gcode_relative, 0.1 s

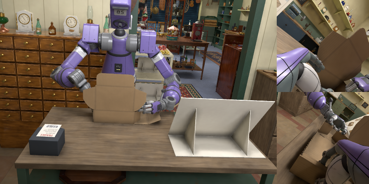R 457 -103 44, 0 5 -100, 5 100 5, 8, tips 15 24 125, 24 45 118, 4 47 117, -10 42 59. L 460 126 77, -3 -100 -8, -99 4 -13, 53, tips 18 -19 124, 21 -87 126, 6 -88 126, -10 -41 64. Base. Camera 1776 21 630, -94 7 -33, 5 100 7

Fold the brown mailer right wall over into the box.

T1 G91 G1 X0.3 Y-1.2 Z1.0 A0.0 B0.0 C0.0 S10.5
T2 G91 G1 X0.0 Y0.0 Z0.0 A0.0 B0.0 C0.0 S51.5
